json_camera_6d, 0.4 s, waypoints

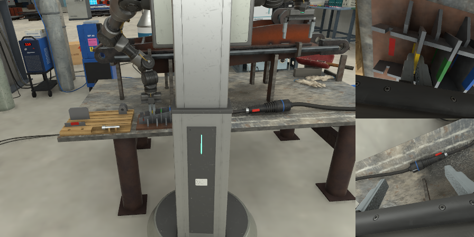R 576 -399 1317, 3 91 42, -100 0 8, 110. L -143 -27 1552, 3 91 42, 100 -5 3, 6. Base. Camera 678, -4 -91 -42
{"right": {"position": [0.576, -0.399, 1.317], "rotation": [-0.075, 0.423, -0.903, -0.997, 0.000, 0.083], "gripper": 0.110}, "left": {"position": [-0.143, -0.027, 1.552], "rotation": [-0.050, -0.415, 0.908, 0.998, -0.050, 0.032], "gripper": 0.006}, "base": [0.000, 0.000, 0.000]}

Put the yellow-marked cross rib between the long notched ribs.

{"right": {"position": [0.576, -0.399, 1.317], "rotation": [-0.075, 0.423, -0.903, -0.997, -0.001, 0.083], "gripper": 0.110}, "left": {"position": [-0.143, -0.022, 1.554], "rotation": [-0.051, -0.418, 0.907, 0.998, -0.051, 0.033], "gripper": 0.000}, "base": [0.000, 0.000, 0.000]}
